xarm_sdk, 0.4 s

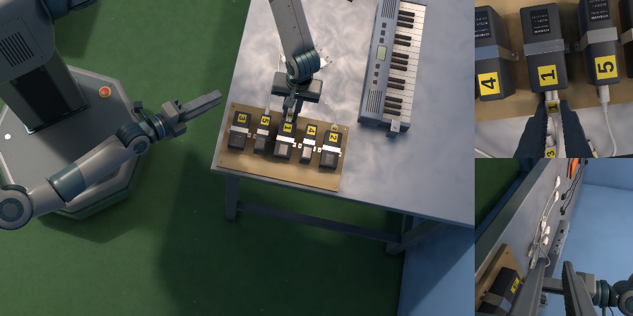R 388 453 913, -9 97 -22, -7 21 97, 24. L 496 638 830, 11 -8 -99, -64 -77 -1, 19. Camera 965 172 2430, -25 16 -95, 47 88 2
right.set_servo_cartesian([387.8, 452.6, 912.6, 102.7, 2.5, -174.0])
right.set_gripper_position(160)
left.set_servo_cartesian([496.3, 638.2, 830.1, -179.3, -7.7, -39.9])
left.set_gripper_position(125)

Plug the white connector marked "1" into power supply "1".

right.set_servo_cartesian([387.4, 452.8, 912.7, 102.7, 2.5, -174.0])
left.set_servo_cartesian([503.3, 632.2, 830.4, -179.3, -7.9, -40.0])
left.set_gripper_position(0)
